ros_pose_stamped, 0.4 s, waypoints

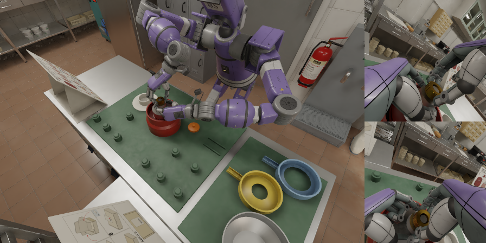R 533 -40 1047, 0 0 -100, 87 -49 0, 32, tips 15 23 125, 24 70 126, 6 70 125, -10 44 56. L 535 -34 1018, -20 -94 -29, -98 21 0, 26, tips 15 -18 125, 16 -74 126, 6 -44 63, -10 -43 56. Base. Camera 892 434 1585, -46 -44 -77, -66 75 -4
right_pose: {position: {x: 0.5332, y: -0.0395, z: 1.0469}, orientation: {x: 0.863, y: 0.505, z: -0.002, w: 0.000}}
right_gripper: {position: 0.0324}
right_thumb: {thumb_x: 0.0150, thumb_y: 0.0226, thumb_z: 0.1245}
right_index: {index_x: 0.0241, index_y: 0.0698, index_z: 0.1256}
right_middle: {middle_x: 0.0060, middle_y: 0.0702, middle_z: 0.1253}
right_ring: {ring_x: -0.0100, ring_y: 0.0436, ring_z: 0.0560}
left_pose: {position: {x: 0.5347, y: -0.0344, z: 1.0177}, orientation: {x: 0.504, y: -0.626, z: 0.375, w: 0.462}}
left_gripper: {position: 0.0258}
left_thumb: {thumb_x: 0.0154, thumb_y: -0.0183, thumb_z: 0.1245}
left_index: {index_x: 0.0156, index_y: -0.0738, index_z: 0.1256}
left_middle: {middle_x: 0.0062, middle_y: -0.0444, middle_z: 0.0633}
left_ring: {ring_x: -0.0100, ring_y: -0.0431, ring_z: 0.0563}
base: {forward: 0.0000, left: 0.0000, turn_left: 0.000}

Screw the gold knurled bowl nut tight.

right_pose: {position: {x: 0.5326, y: -0.0400, z: 1.0470}, orientation: {x: 0.541, y: 0.841, z: -0.001, w: -0.004}}
right_gripper: {position: 0.0426}
right_thumb: {thumb_x: 0.0148, thumb_y: 0.0172, thumb_z: 0.1245}
right_index: {index_x: 0.0241, index_y: 0.0753, index_z: 0.1257}
right_middle: {middle_x: 0.0060, middle_y: 0.0748, middle_z: 0.1252}
right_ring: {ring_x: -0.0100, ring_y: 0.0415, ring_z: 0.0609}
left_pose: {position: {x: 0.5348, y: -0.0352, z: 1.0175}, orientation: {x: 0.504, y: -0.626, z: 0.375, w: 0.462}}
left_gripper: {position: 0.0106}
left_thumb: {thumb_x: 0.0143, thumb_y: -0.0243, thumb_z: 0.1235}
left_index: {index_x: 0.0155, index_y: -0.0677, index_z: 0.1246}
left_middle: {middle_x: 0.0062, middle_y: -0.0450, middle_z: 0.0650}
left_ring: {ring_x: -0.0100, ring_y: -0.0421, ring_z: 0.0583}
base: {forward: -0.0001, left: 0.0000, turn_left: 0.000}
